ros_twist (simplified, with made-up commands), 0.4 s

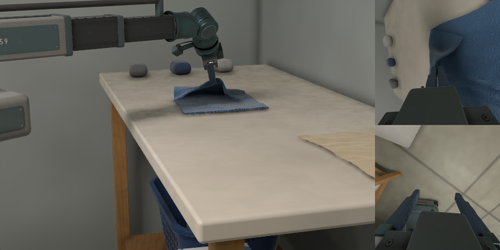R 793 -169 886, 0 0 -100, 0 -100 0, 80. L 74 941 952, -39 58 -72, 64 -40 -66, 3. Camera 1286 -375 1264, -69 69 -24, 71 70 -2

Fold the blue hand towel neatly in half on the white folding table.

right_twist: {linear: {x: 0.001, y: 0.000, z: -0.001}, angular: {x: 0.00, y: 0.00, z: 0.00}}
right_gripper: {position: 0.080}
left_twist: {linear: {x: 0.186, y: -0.111, z: -0.037}, angular: {x: -0.15, y: -0.21, z: 0.00}}
left_gripper: {position: 0.004}
